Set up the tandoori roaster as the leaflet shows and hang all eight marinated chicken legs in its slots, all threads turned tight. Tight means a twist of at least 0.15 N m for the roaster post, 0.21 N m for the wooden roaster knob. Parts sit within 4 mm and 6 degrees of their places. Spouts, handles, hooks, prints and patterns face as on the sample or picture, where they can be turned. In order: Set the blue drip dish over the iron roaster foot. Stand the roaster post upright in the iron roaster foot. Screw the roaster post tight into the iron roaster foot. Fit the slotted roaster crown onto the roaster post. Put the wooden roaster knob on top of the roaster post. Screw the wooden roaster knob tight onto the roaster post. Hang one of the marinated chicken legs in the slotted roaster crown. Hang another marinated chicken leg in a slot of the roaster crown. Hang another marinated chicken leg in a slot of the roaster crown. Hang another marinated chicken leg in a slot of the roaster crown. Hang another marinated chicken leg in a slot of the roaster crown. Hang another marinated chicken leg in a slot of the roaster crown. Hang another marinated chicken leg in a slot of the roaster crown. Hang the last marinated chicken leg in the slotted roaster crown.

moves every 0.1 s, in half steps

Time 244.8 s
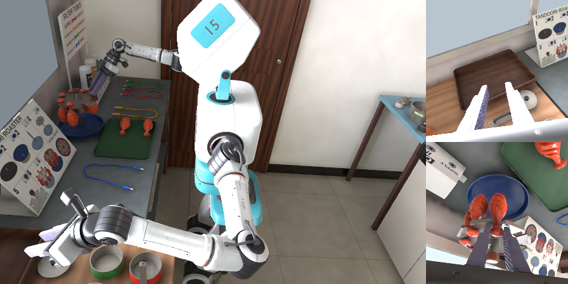C535 R372696604453579460563498422025e478650620 L416669368423560522528500596035e538656362

hold
hold
hold
hold
hold
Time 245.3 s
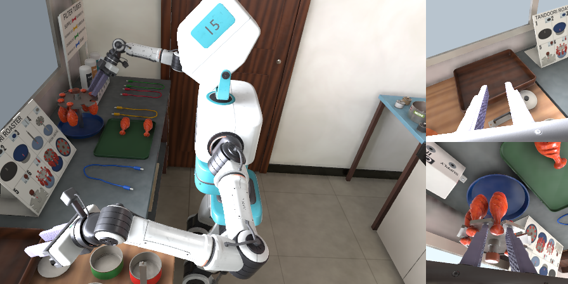C535 R372695604453579460563498422036e478650620 L417669368423560522528500596035e538656362

hold
hold
hold
hold
hold
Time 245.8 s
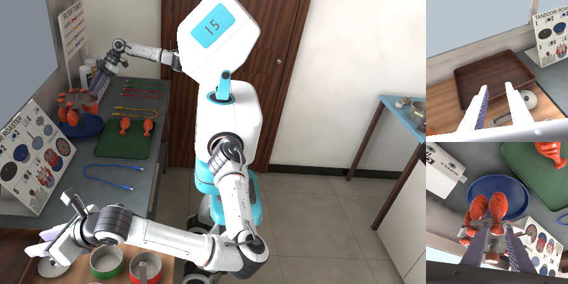C535 R372696604453579460563498422036e478650620 L417669368423560522528500596035e538656362

hold
hold
hold
hold
hold
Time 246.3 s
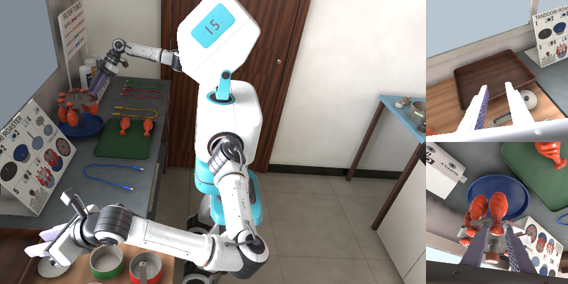C535 R372696604453579460563498422036e478650620 L417669368423560522528500596035e538656362

hold
hold
hold
hold
hold
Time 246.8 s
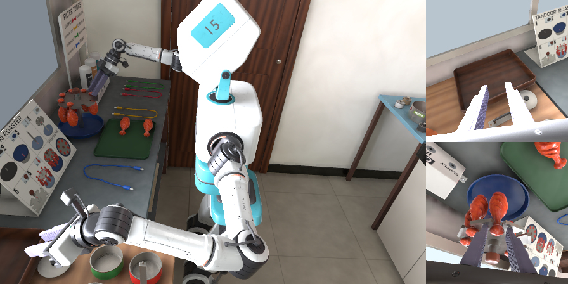C535 R372696604453579460563498422036e478650620 L417669368423560522528500596035e538656362

R500494500
R501488498
R507484497504498498500
R514484497508496496500
R523486494513492495500
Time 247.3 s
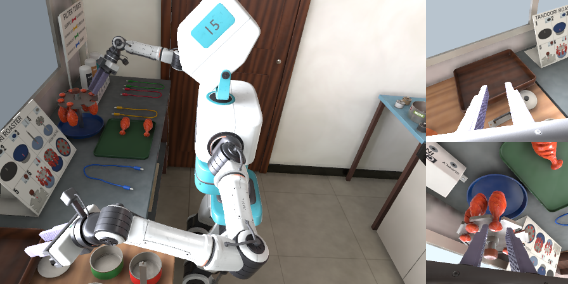C535 R374692604455581462564499423036e478649620 L417669368423560522528500596035e538656362

R534490492517490492500
R547500488523486491500e518480512
R555510487527484489500
R559514487529482486500
R562516487530482484500
